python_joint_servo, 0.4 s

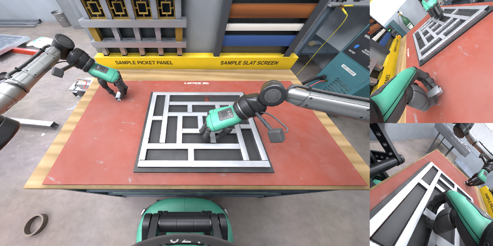R joints 92 65 -91 125 102 -52 -42, 396 -102 30, 0 0 -100, -4 100 0, 16, tips 15 32 124, 24 63 125, 6 63 125, -10 43 56, -22 42 51. L joints 81 42 -57 50 103 -89 -87, 618 305 30, 0 0 -100, -1 100 0, 18, tips 15 -30 125, 24 -63 126, 6 -62 125, -10 -40 66, -21 -39 59. Torso joints 144. Base. Head 0 41. Camera 193 0 427, 56 0 -83, 0 -100 0
right.servo_j([1.609, 1.139, -1.596, 2.177, 1.778, -0.909, -0.726])
right.gripper.move(0.016)
right.move_thumb(0.015, 0.032, 0.124)
right.move_index(0.024, 0.063, 0.125)
right.move_middle(0.006, 0.063, 0.125)
right.move_ring(-0.010, 0.043, 0.056)
right.move_little(-0.022, 0.042, 0.051)
left.servo_j([1.421, 0.736, -0.994, 0.878, 1.800, -1.556, -1.512])
left.gripper.move(0.018)
left.move_thumb(0.015, -0.030, 0.125)
left.move_index(0.024, -0.063, 0.126)
left.move_middle(0.006, -0.062, 0.125)
left.move_ring(-0.010, -0.040, 0.066)
left.move_little(-0.021, -0.039, 0.059)
torso.move(0.144)
base.move(0.000, 0.000, 0.000)
head.move(-0.001, 0.718)

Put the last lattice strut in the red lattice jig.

right.servo_j([1.608, 1.138, -1.597, 2.177, 1.776, -0.908, -0.726])
right.gripper.move(0.001)
right.move_thumb(0.015, 0.040, 0.122)
right.move_index(0.023, 0.060, 0.124)
right.move_middle(0.006, 0.058, 0.123)
left.servo_j([1.424, 0.737, -0.993, 0.879, 1.800, -1.560, -1.509])
left.gripper.move(0.001)
left.move_thumb(0.016, -0.044, 0.121)
left.move_index(0.022, -0.056, 0.123)
left.move_middle(0.006, -0.055, 0.123)
left.move_ring(-0.010, -0.040, 0.061)
left.move_little(-0.020, -0.039, 0.056)
head.move(0.000, 0.717)
